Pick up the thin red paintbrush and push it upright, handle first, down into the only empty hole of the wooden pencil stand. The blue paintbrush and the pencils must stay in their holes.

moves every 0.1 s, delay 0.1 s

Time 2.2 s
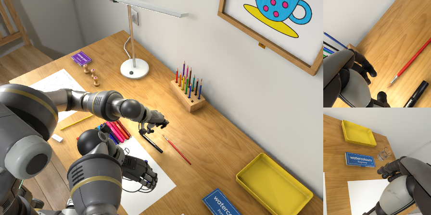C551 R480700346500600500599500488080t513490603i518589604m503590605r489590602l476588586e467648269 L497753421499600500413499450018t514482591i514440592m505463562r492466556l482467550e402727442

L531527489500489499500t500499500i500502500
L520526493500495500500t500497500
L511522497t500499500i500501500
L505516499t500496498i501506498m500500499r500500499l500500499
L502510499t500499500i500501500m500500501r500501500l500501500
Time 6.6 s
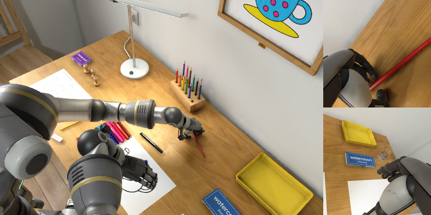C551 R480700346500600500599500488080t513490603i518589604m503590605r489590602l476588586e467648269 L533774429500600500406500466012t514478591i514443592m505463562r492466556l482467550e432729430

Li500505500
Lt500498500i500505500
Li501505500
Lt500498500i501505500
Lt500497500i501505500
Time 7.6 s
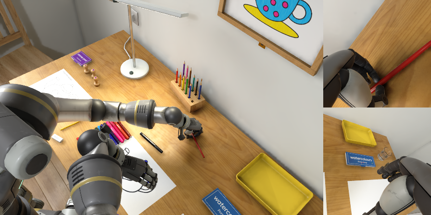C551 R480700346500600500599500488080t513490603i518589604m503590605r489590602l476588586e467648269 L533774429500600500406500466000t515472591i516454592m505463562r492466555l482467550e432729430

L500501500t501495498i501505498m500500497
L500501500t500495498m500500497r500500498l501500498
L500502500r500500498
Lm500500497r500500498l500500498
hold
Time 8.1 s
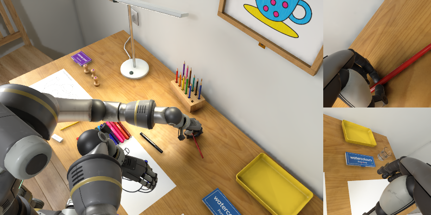C551 R480700346500600500599500488080t513490603i518589604m503590605r489590602l476588586e467648269 L533774429501600500406501466000t515471590i516455591m505463557r492467552l483467547e432729430

Lm500500498r500500498l500500498
Lm500500498r500500498
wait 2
L500497500m500499499r500499499l500499499
L499493501
L499485503501500500500
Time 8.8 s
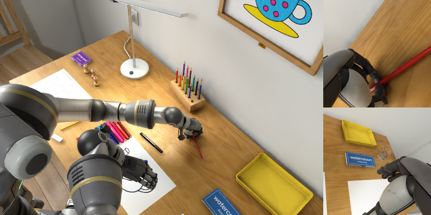C551 R480700346500600500599500488080t513490603i518589604m503590605r489590602l476588586e467648269 L533773429500600500406500466000t515471590i516455592m505463553r492466549l482466544e432729430

L499478506503501500500
L500471511508503500500r499499499l500499499
L500466514514505500500
L501465515519507500500
L501465515522508499500
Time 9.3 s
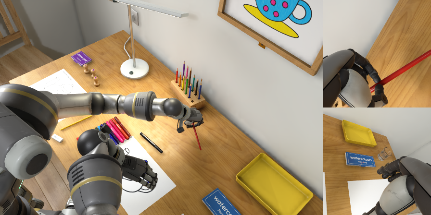C551 R480700346500600500599500488080t513490603i518589604m503590605r489590602l476588586e467648269 L533759435501599516404506472000t515471590i516455592m505462553r491465548l482465543e432724435

L501467514524509499500
L500470514524509500500
L500472514523508500500
L499474514523508499500
L498477513523509499500
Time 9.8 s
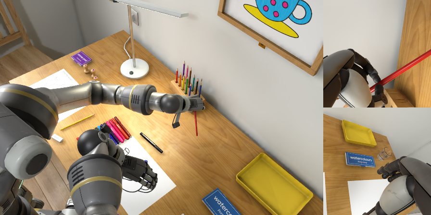C551 R480700346500600500599500488080t513490603i518589604m503590605r489590602l476588586e467648269 L533741444508582556401514492000t515471590i516455592m505462553r491465548l482465543e433716442

L497480512523509500500
L498483510523508500500
L498486509523508499500
L497489509523508499500
L497490508523509499500
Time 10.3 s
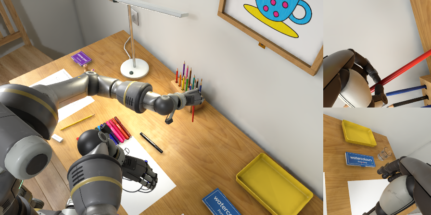C551 R480700346500600500599500488080t513490603i518589604m503590605r489590602l476588586e467648269 L532730451520551584402514515000t515471590i516455592m505462553r491465548l482465543e429710448

L497493506523509499500e492489510
L497496505523508500500
L497499505521507500500
L498501506518507499500
L499504509514505499500
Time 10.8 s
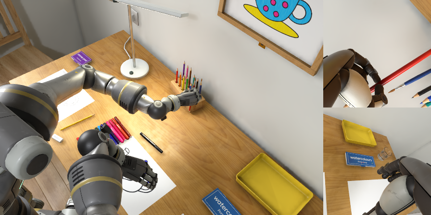C551 R480700346500600500599500488080t513490603i518589604m503590605r489590602l476588586e467648269 L531727454533516593406505532000t515471590i516455592m505462553r491465548l482465543e425706453

L500506512510504500500t501496499r500499499
L502505513506502500500
L502504512
L501502507
L501501502
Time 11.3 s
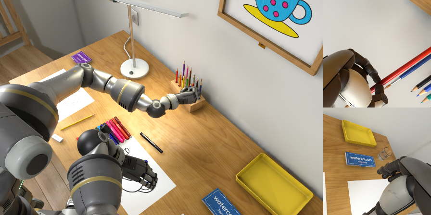C551 R480700346500600500599500488080t513490603i518589604m503590605r489590602l476588586e467648269 L532728460538500592408500538000t515471590i516455592m505462553r491464547l482465543e423705454

hold
hold
L501500505499500500500
L503500511498500500500
L505501516496500500500
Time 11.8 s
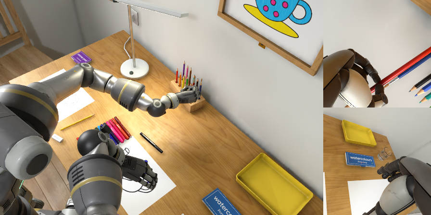C551 R480700346500600500599500488080t513490603i518589604m503590605r489590602l476588586e467648269 L532729462539501592408500539000t515471590i516455592m505462553r491464547l482465543e423705454

L506502517495500500500
L505503516496500500500
L503504512496500499500
L502504506
L501504502
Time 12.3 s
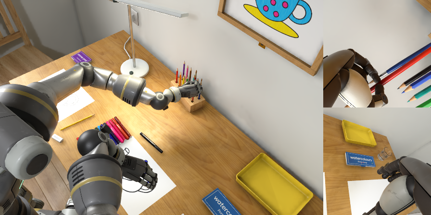C551 R480700346500600500599500488080t513490603i518589604m503590605r489590602l476588586e467648269 L535730470538508592408504538000t515471590i516455592m505462553r491464547l482465543e423704454

hold
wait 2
L499500500
L498501500
L499501500
L500502500500500501500
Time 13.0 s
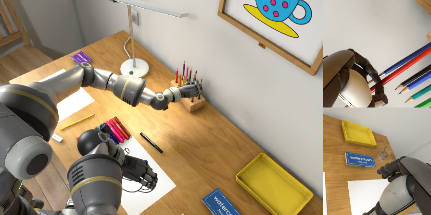C551 R480700346500600500599500488080t513490603i518589604m503590605r489590602l476588586e467648269 L535731470539508592408504538000t515471590i516455592m505462553r491464547l482465543e423704454

L501505500t501496499i500505497
L501507500500500501500
L501507500499500501500
L500507500
hold
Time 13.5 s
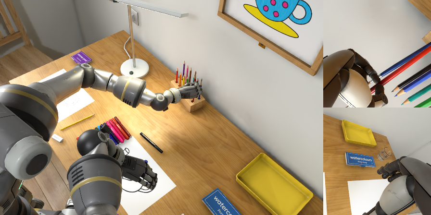C551 R480700346500600500599500488080t513490603i518589604m503590605r489590602l476588586e467648269 L535733470538508592408503538000t515471591i516455592m505462553r491464547l482465543e423705454

hold
hold
L501500500
L501499500
L500498500500500501500
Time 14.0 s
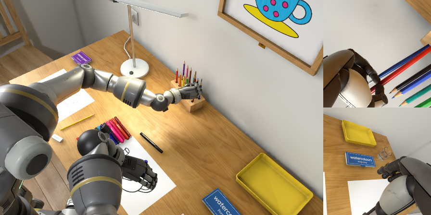C551 R480700346500600500599500488080t513490603i518589604m503590605r489590602l476588586e467648269 L535734470538510592408503538000t515471591i516455592m505462553r491464547l482465543e423706453

L500497499500500502500
L500497499500500502500
L500498500500500502500
L500500500500500502500
hold
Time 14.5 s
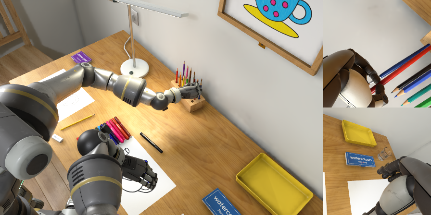C551 R480700346500600500599500488080t513490603i518589604m503590605r489590602l476588586e467648269 L535733470538511592408499538000t515471591i516455592m505462553r491464547l482465543e423704454

hold
hold
L500499500499500501500
L500499500498500503500
L500498501498500504500
L500498500497500505500
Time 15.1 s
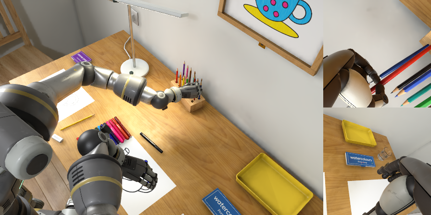C551 R480700346500600500599500488080t513490603i518589604m503590605r489590602l476588586e467648269 L535733470538514592408497538000t515471591i516455592m505462553r491464547l482465543e424703455

L501499500497500505500
L501500501497500504500
L500500501498500503500
L500500500499500502500
L500500500
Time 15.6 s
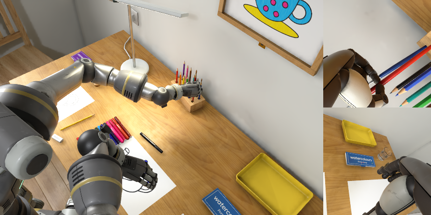C551 R480700346500600500599500488080t513490603i518589604m503590605r489590602l476588586e467648269 L535733470536521591408492539000t515471591i516455592m505462553r491464547l482465543e424700456

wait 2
L499501500
L499502500
L500505500
L500507500
L500506500
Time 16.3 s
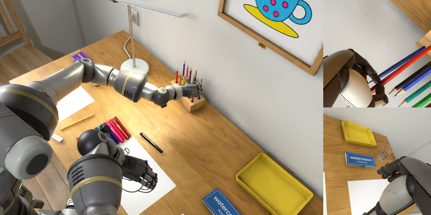C551 R480700346500600500599500488080t513490603i518589604m503590605r489590602l476588586e467648269 L535734470536521591408492539000t516471591i516455592m505462553r491464547l482465543e424700455

L500504500
hold
hold
hold
L500503500
L500506500
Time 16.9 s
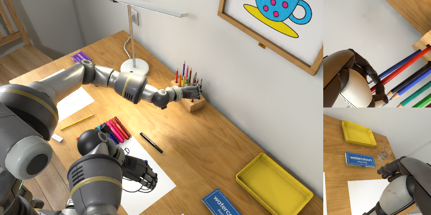C551 R480700346500600500599500488080t513490603i518589604m503590605r489590602l476588586e467648269 L535736470536521591408492539000t516471591i516455592m505462553r491464547l482465543e424702455

L500511500
L500514500e502505497
L500515499
L500514500
L500512500
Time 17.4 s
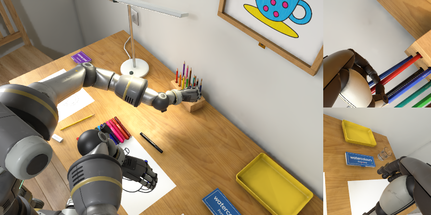C551 R480700346500600500599500488080t513490603i518589604m503590605r489590602l476588586e467648269 L535742470536521591408492539000t516471591i516455592m505462553r491464547l482465543e425704453

L500508500
L500504500t499496498i501505497
L500503500
hold
hold
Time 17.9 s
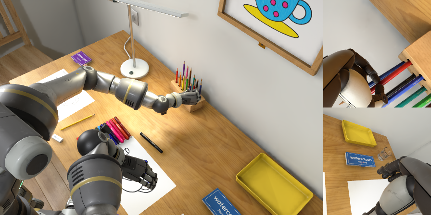C551 R480700346500600500599500488080t513490603i518589604m503590605r489590602l476588586e467648269 L535746470536521591408492539000t515471591i516455592m505462553r491464547l482465543e425707452

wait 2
Lt501498499i501503498
Lt501500500i500501500
Lt500501500i500499500
hold
Lt500501500i500498500
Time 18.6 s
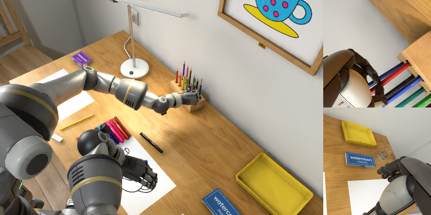C551 R480700346500600500599500488080t513490603i518589604m503590605r489590602l476588586e467648269 L535746470536521591408492539000t514472591i516455592m505462553r491464547l482465543e425707452

Lt500502500
Lt500505500i499493500m500501503r500501502l500500501
Lt500508501i499490500m500500505r500502505l500502504
Lt499510500i498488500m500500505r500500504l500501503
Lt500507500m500500505r500500502l501501504
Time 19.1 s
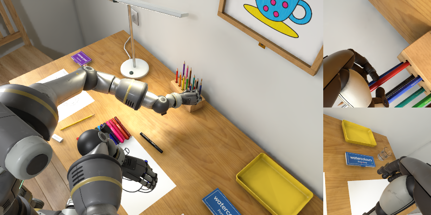C551 R480700346500600500599500488080t513490603i518589604m503590605r489590602l476588586e467648269 L535746470536521591408492539008t514477591i515448592m505463556r491466549l481465544e425707452

Lt500503499m500501504r500500502l500500502
Lt500500499
L499500498m500500502l500500501
L497500494r500500502
L495498488l501500501
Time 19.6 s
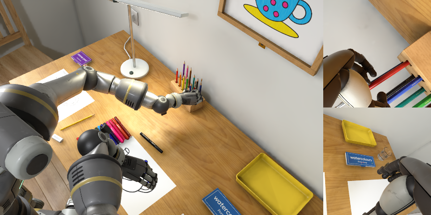C551 R480700346500600500599500488080t513490603i518589604m503590605r489590602l476588586e467648269 L535746470536521591408492539018t514482590i514440592m505464562r491466553l481466548e425707452

L492496481r500500502
L490493474
L488488470l500501501
L488482469
L488477471
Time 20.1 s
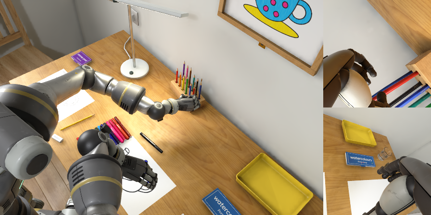C551 R480700346500600500599500488080t513490603i518589604m503590605r489590602l476588586e467648269 L531744460536521591408492539018t514482590i514440592m505463562r491466555l482466549e423706453

L489476475
L492477480
L495481486
L497486491
L498492495
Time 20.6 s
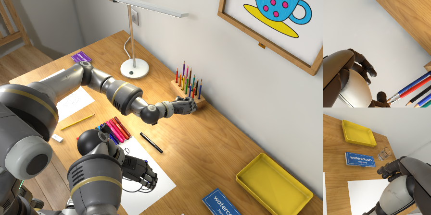C551 R480700346500600500599500488080t513490603i518589604m503590605r489590602l476588586e467648269 L525732446536521591408492539018t514482590i514440592m505463562r491466555l482467550e422703455

L499496498
hold
hold
hold
hold
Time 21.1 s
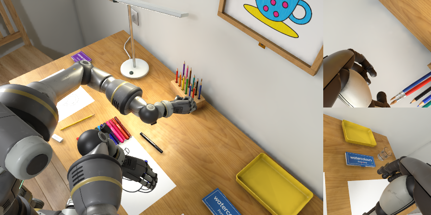C551 R480700346500600500599500488080t513490603i518589604m503590605r489590602l476588586e467648269 L525728444536521591408492539018t514482590i514440592m505463562r491466555l482467550e423702455

hold
hold
hold
hold
hold
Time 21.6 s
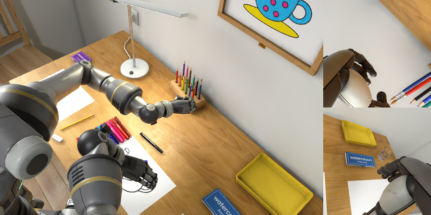C551 R480700346500600500599500488080t513490603i518589604m503590605r489590602l476588586e467648269 L525728444536521591408492539018t514482590i514440592m505463562r491466555l482467550e423702455

done
